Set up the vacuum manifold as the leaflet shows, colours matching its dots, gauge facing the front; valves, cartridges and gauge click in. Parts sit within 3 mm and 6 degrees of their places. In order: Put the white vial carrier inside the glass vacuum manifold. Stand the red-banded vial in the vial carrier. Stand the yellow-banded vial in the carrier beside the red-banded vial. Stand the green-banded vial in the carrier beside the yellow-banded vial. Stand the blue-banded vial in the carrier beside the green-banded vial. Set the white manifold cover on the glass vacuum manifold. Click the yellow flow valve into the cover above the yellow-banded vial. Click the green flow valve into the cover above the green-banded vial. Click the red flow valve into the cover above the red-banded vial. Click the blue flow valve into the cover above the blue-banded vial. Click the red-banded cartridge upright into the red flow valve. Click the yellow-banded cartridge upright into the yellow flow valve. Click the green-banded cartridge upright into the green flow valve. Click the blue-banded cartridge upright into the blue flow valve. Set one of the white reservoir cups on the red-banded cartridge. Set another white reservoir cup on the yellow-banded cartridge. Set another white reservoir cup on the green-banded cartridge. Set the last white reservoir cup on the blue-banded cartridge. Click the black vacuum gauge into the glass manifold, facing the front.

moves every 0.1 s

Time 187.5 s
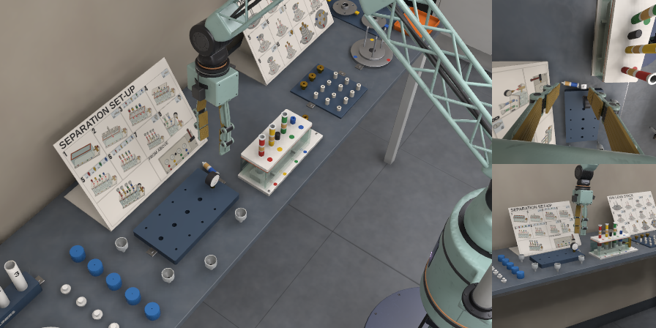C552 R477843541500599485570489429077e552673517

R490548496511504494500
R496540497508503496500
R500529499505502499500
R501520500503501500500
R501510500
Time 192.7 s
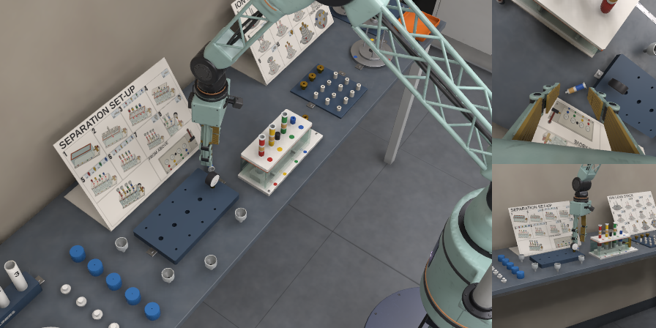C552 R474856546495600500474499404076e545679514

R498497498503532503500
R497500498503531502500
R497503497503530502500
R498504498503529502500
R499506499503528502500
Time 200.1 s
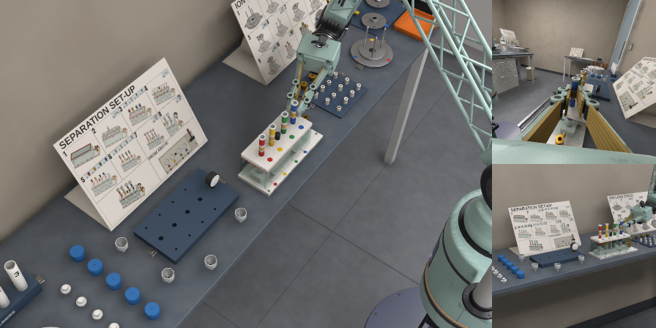C552 R537834567463519409407501538015e593714593

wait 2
R500504500
R500507500
R500509500
R500509500
R500508500
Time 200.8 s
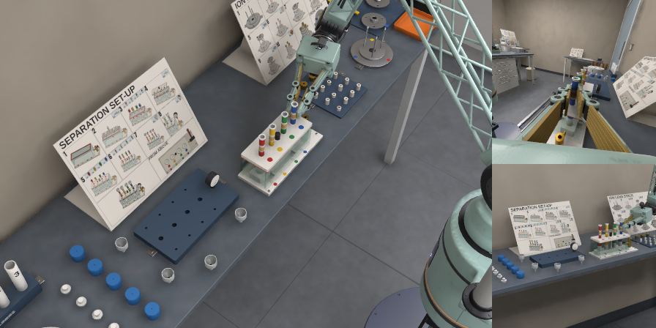C552 R537835567463518409407501538015e593716594

R500510500
R500511500
R500512499
hold
hold
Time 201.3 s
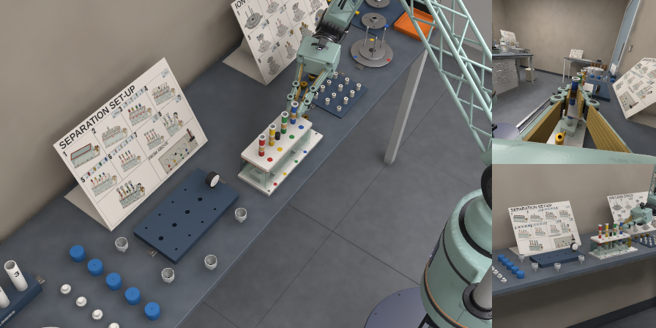C552 R538835568463517409408500538015e593717594

R499508499
R499505499
R499503499
R499501500
hold
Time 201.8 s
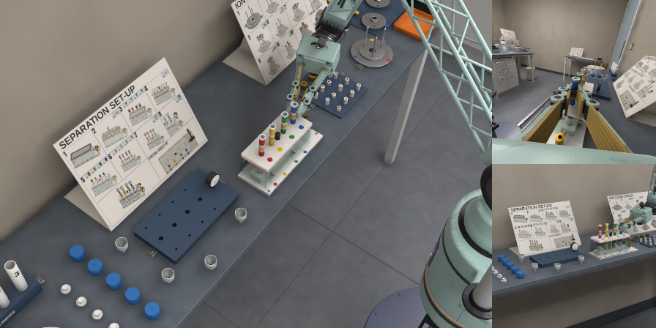C552 R537835567463519409407501538015e593716593

R500501500
hold
hold
R500500500
hold
R500500500500500500500
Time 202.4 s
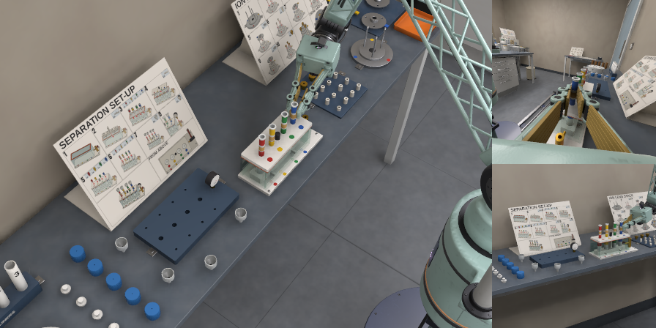C552 R537835567463520409407501538015e593715593

hold
R500500500500500500526
hold
hold
hold
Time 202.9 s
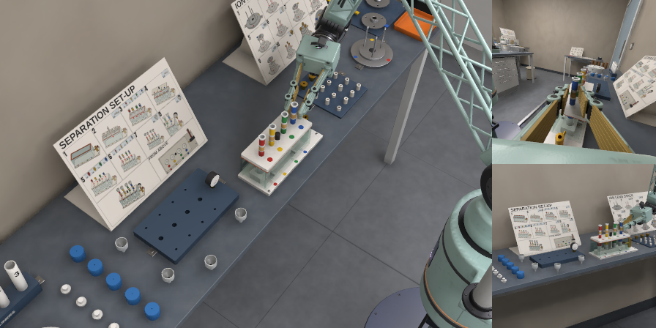C552 R537835567463520409407501538027e593715593

hold
hold
R501498502
R502492506
R505485512
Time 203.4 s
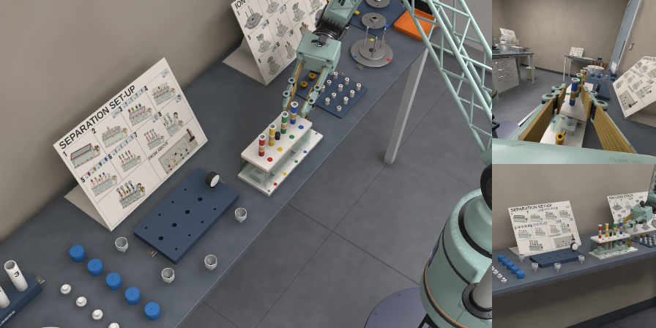C552 R538833569463520409407501538041e594714593

R507478517501500500500
R507474517502500500500
R504473511503499499500
R498473498505499499500
R489475481507498498500
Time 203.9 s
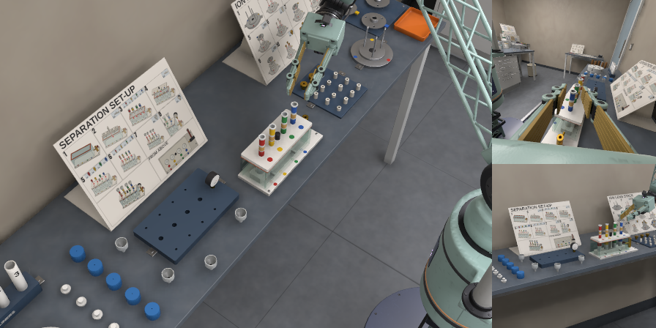C552 R539820573464526410407500537041e599703589

R481477465510497498500
R474482452514496497500
R471486444517495496500
R470491440520495495500
R469495442521495494500
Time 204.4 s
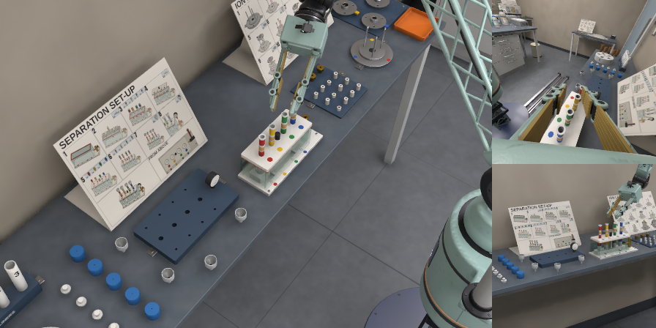C552 R525813547473552419405497530041e589676562

R471498444522495495500
R472501447521495495500
R475506451520496496500
R476510454519496496500
R478516457518496496500
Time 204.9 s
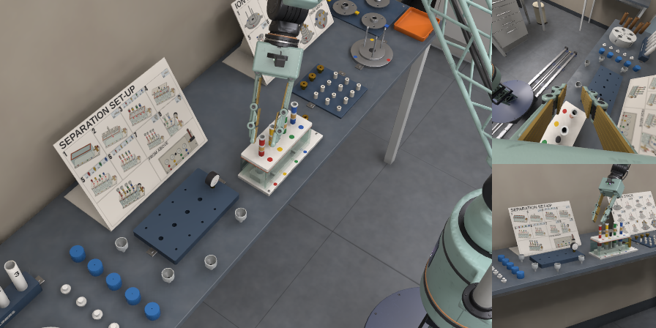C552 R512816521485578440402497520041e581657528

R478523459518497496500
R479532461518497496500
R481542464519496497500
R483551469518496497500
R486553474516497498500
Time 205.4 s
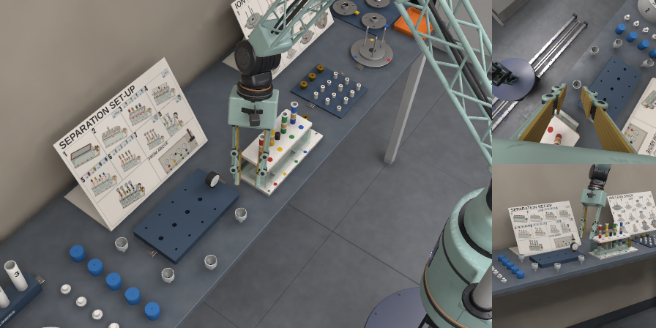C552 R501836502495594466401499512041e566657506

R490548480513498498500
R493540484510498499500
R494531488507499499500
R495521492505499500500
R497513495
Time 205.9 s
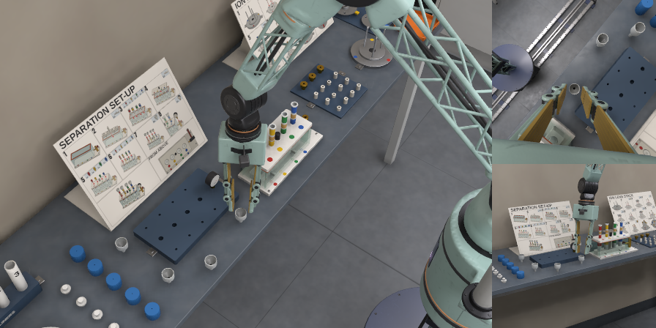C552 R498853495499598479400501509041e551666496

R499506498
hold
hold
hold
R500505499
R500512499
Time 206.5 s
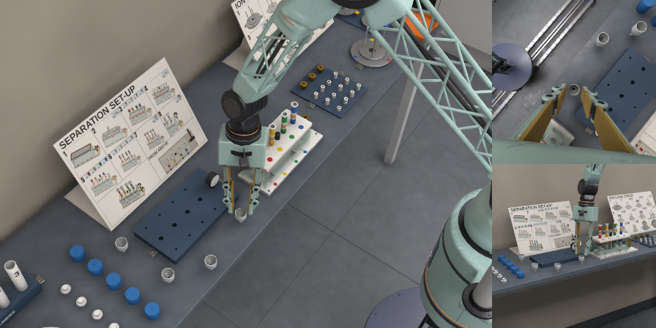C552 R498855495498598479400500509041e550667496

R500517498
R500518498
R500514498
R500510499
R500505499
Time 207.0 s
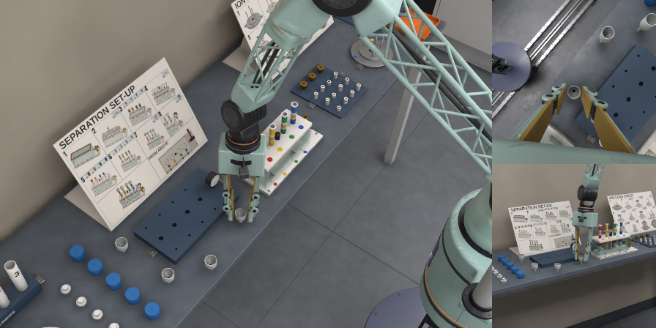C552 R498863494499598479400500509041e545672497

R500502500
hold
hold
hold
R500500500501500500487
hold
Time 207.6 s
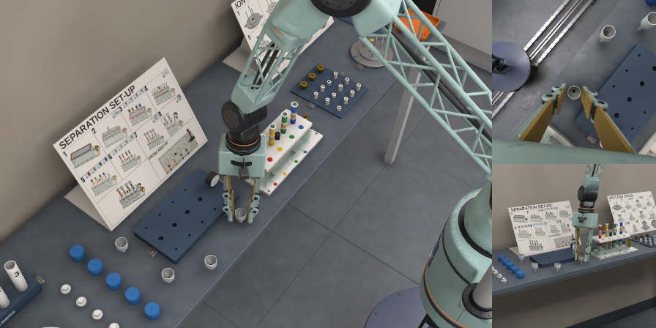C552 R498863494498598479400500509041e544672497

hold
hold
R500498500
R500491500
R500483500
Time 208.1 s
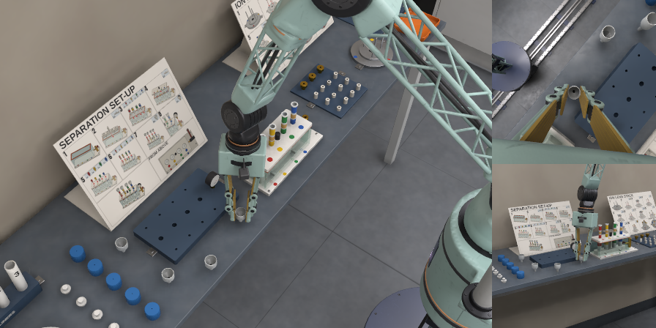C552 R498862494498598480400500509030e545671496

R502472503500499500500
R503463508500498500500
R507455520499496500500
R511452530499495500500
R513451538500494499500
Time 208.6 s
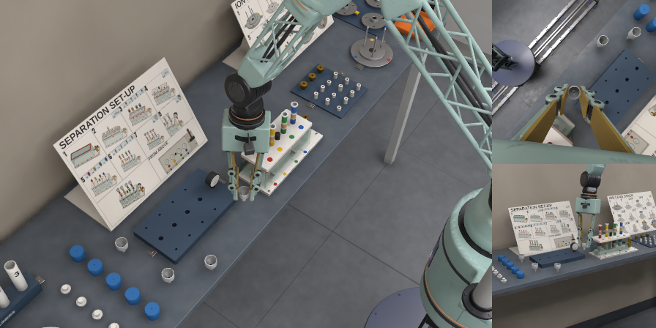C552 R500842501498598480400499505030e560659497

R514450540500493499500
R514451542500492499500
R515453542500492499500
R513458538500494498500
R512464534501495498500
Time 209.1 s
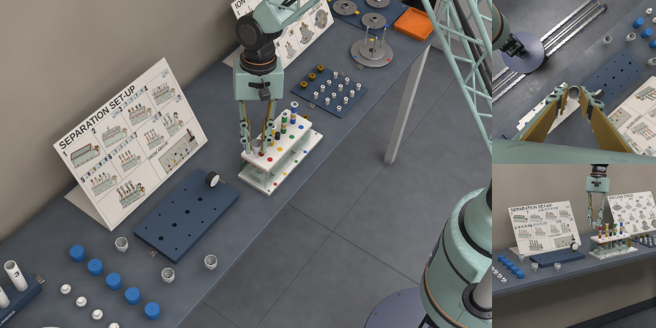C552 R508817522500598479400498492030e578648502

R510473529501496498500
R508480524501497499500
R506496517500498499500
R504510510500498499500
R501516505
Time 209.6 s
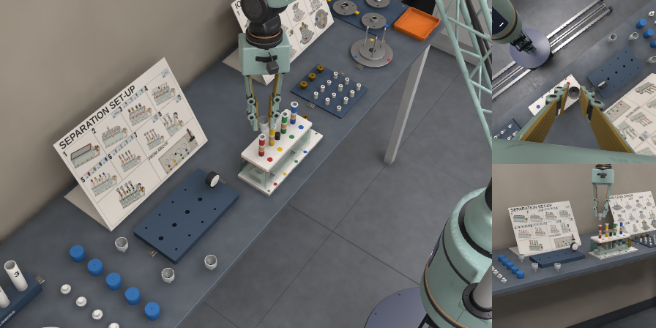C552 R512811532502598479401499488030e583646506

R500513502
R500506500
hold
hold
R500500500
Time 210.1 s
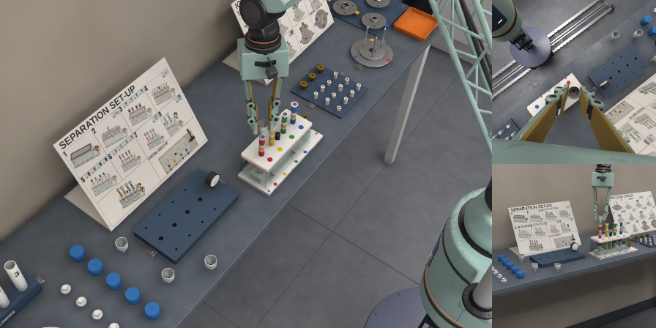C552 R512814533502598480401500487030e581648507

R500501500
R500505500501500499500
R499509500
R499511500
R500511500
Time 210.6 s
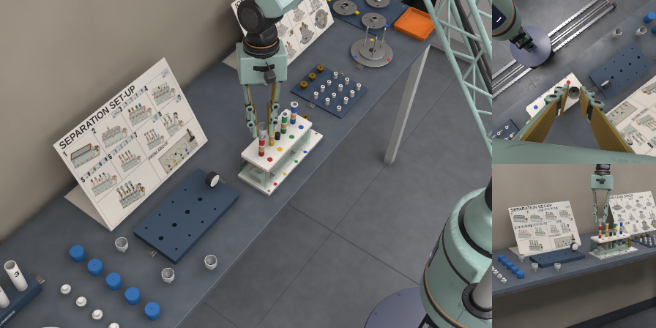C552 R512818533504598480401501487030e579649507

R501510500
R500509500
hold
hold
hold
R500501500500500500511
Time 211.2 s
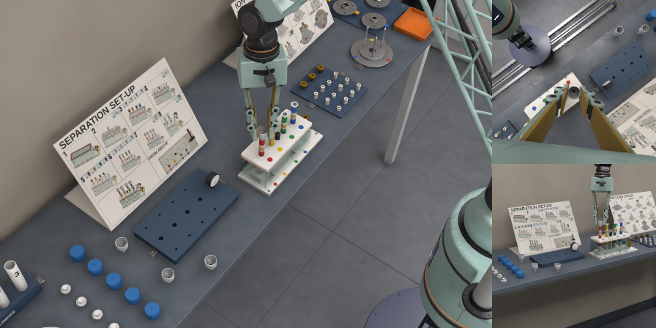C552 R512821533503598480401501487030e577650508

hold
hold
R500500500
hold
hold
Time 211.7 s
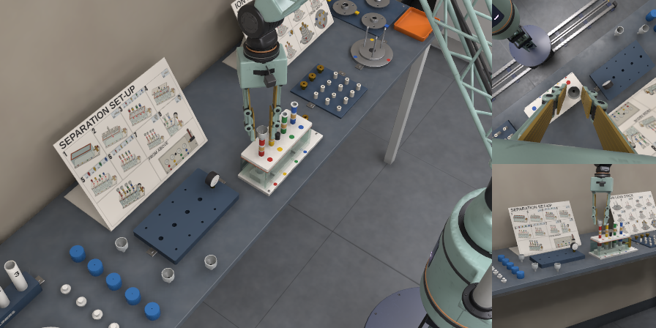C552 R512821533503598480401501487041e577651509

R500496501
R500488501
R500478502
R499471503
R497469499
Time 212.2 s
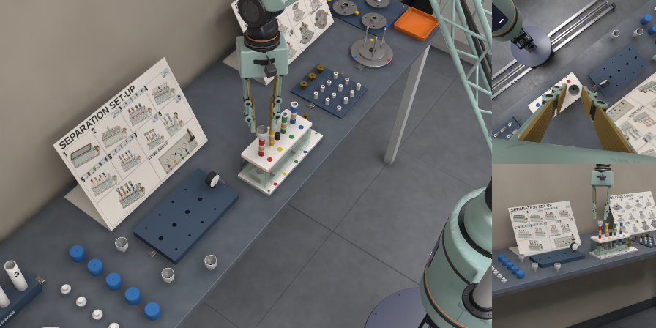C552 R511811534503598481401500487041e581647506

R494472491
R490478478500501499500
R485485464
R479490452500501500500
R476494444499502500500
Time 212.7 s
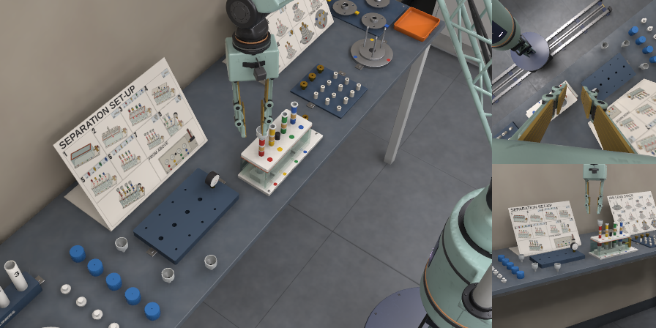C552 R504802517503598482401501489041e584643496

R475496440
R473499439498502501500
R474502439498502501500
R474507440498503501500
R475517441498503501500
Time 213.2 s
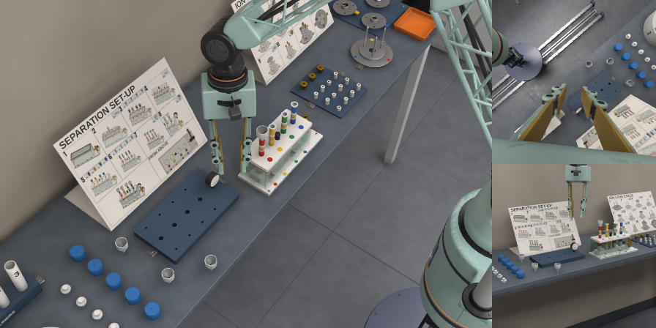C552 R490803486503598482400502493041e577644482

R478528445498503502500
R480540453498503502500
R483551461
R487557470498502502500
R490560477498503502500
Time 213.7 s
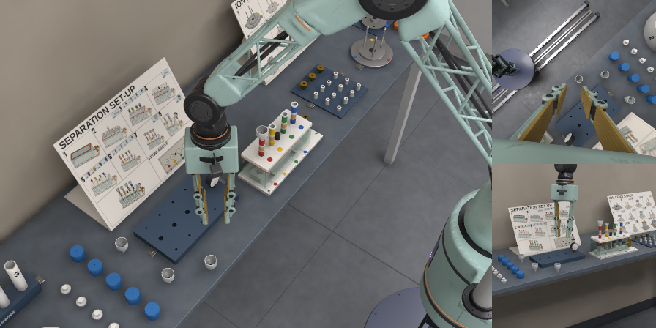C552 R482826465502598481400502497041e560654472

R492558482
R493555485
R495546487499502502500
R496537490
R498528493
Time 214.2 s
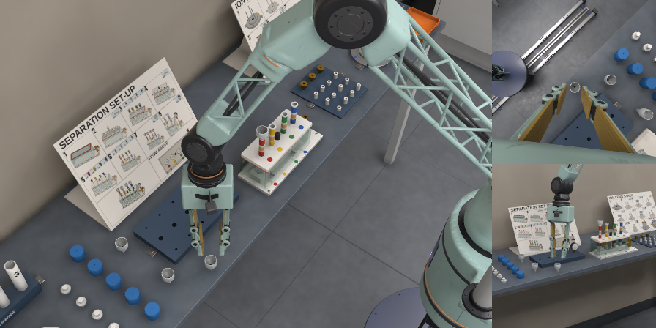C552 R479850458501598480400501500041e543668470

R498520495
R498511498
hold
R500501500
hold
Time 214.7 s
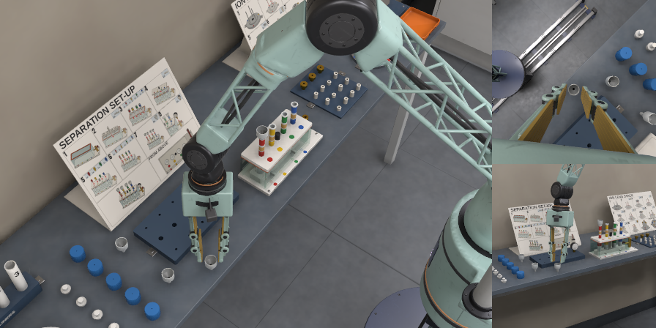C552 R478854457500598480400500500041e540671469

hold
R500506500
R500512499
R500517498
R500517498
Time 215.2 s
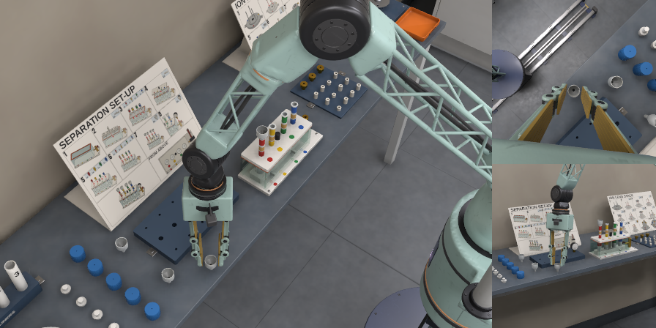C552 R478859457500598480400500500041e538674469

R501514498
R500511499
R500505500
hold
hold
hold
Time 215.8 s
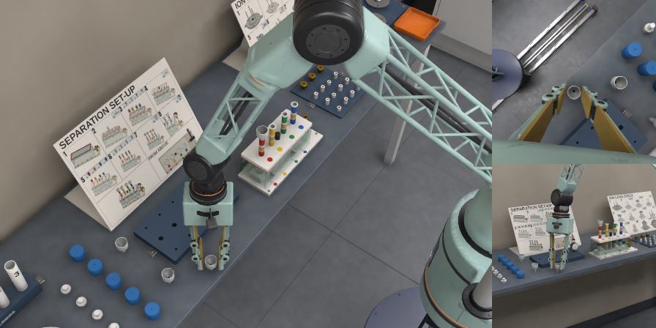C552 R478863456500598480400500500041e535677469

R500500500499500500487
hold
hold
hold
R500499499
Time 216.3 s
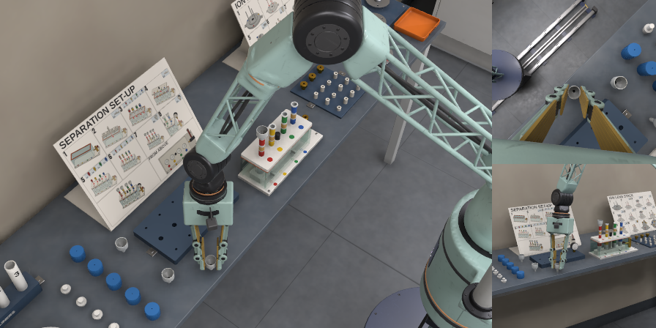C552 R478863456500598479400500500030e535677470

R500492499
R501481500
R501467503500501500500
R503457506500502500500
R505446511500503500500
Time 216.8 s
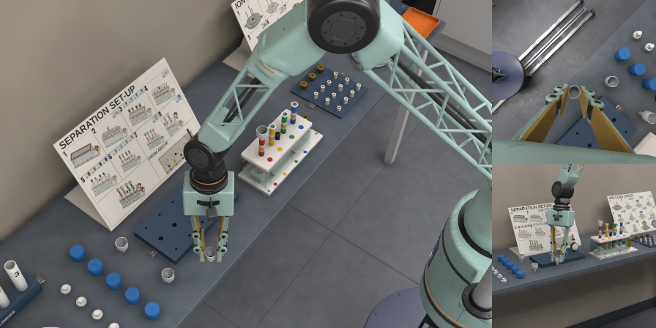C552 R479851457499598479400499501030e543668470

R508439516500504499500
R510436521500505499500
R511437524500505499500
R513440528500506499500
R515444534500506498500
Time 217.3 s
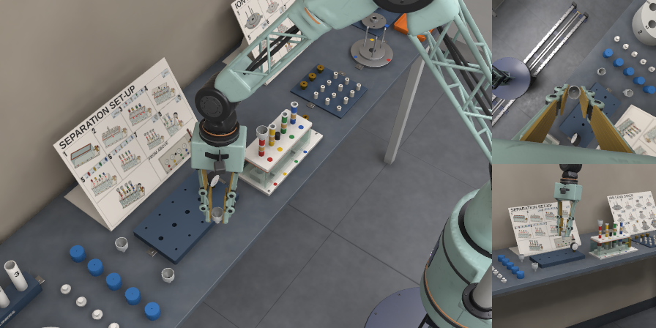C552 R484819468496598479401498510030e566649474

R520453543500507498500
R523463551500507498500
R526475556500507499500
R528484560500507499500
R529493562501506498500
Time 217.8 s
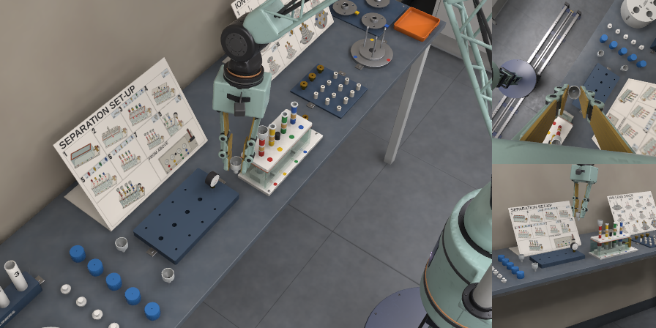C552 R496801494493597479403498523030e585640484

R530499563501506498500
R529503563501506498500
R529503563502506499500
R528505561502506499500
R527507557502505498500
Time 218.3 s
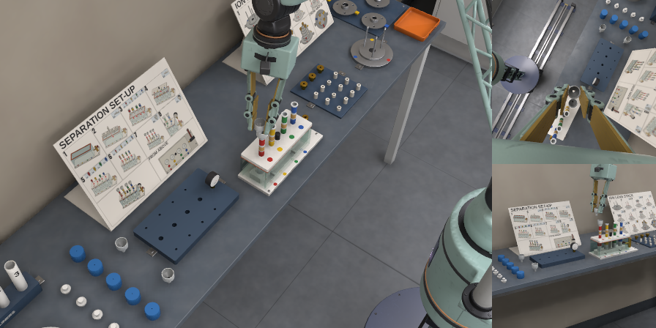C552 R511801525491597479406499533030e593639499

R522511549502504498500
R517516539
R511522524502502499500
R505527513502502499500
R502523504
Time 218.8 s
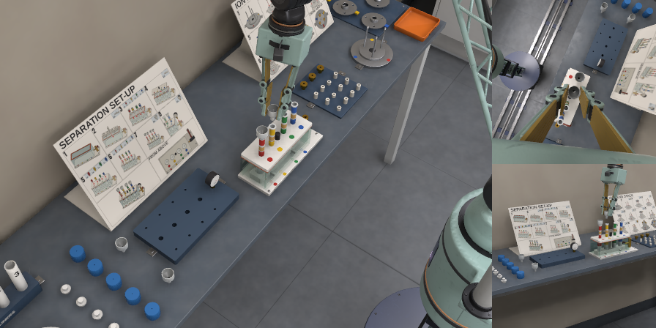C552 R519810542491597479408500538030e592643510

R501516501
R501508500
R500503500
hold
hold
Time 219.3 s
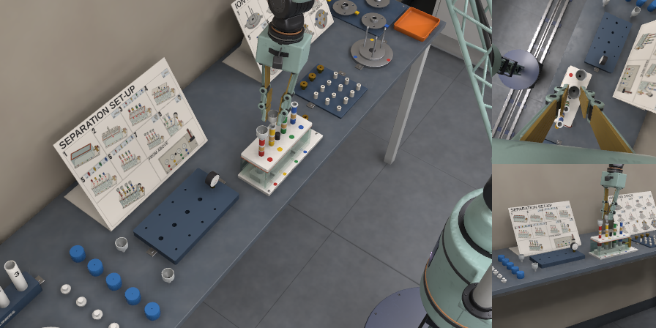C552 R520814542492598480408500538030e590644511

hold
hold
R500504501
R500508501
R500512501
R500512500
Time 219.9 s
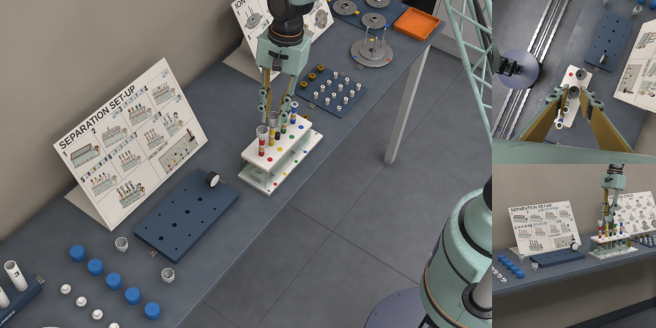C552 R520817542492598480408500538030e589646512

R500510500501500500500
R499508500
hold
hold
hold
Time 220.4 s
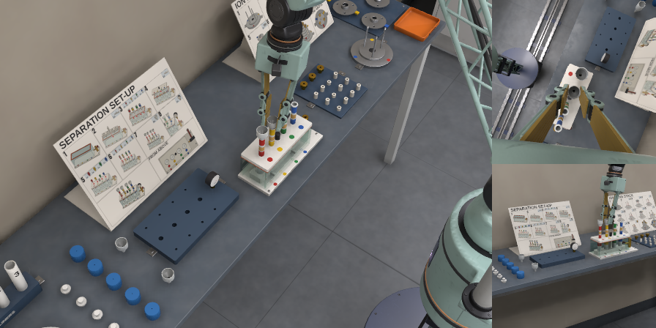C552 R519820542492598481408500538030e587647513

R500500500500500500511
hold
hold
hold
R500499500
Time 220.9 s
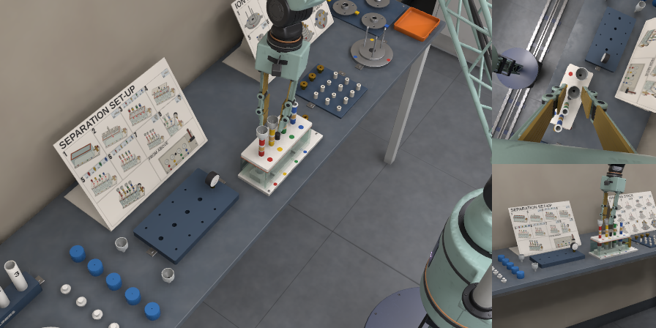C552 R519820542492598481408500538041e587647513

R501492501
R501484502
R501474502
R500469501
R495470494
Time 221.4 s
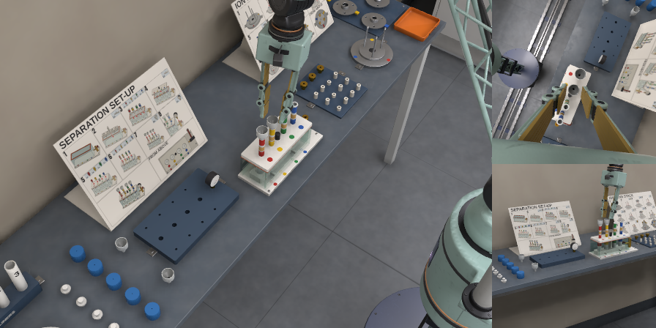C552 R520811543492598481408499538041e592643510

R489476485
R479484472500499500500
R472488461
R466492451499498500500
R463496447
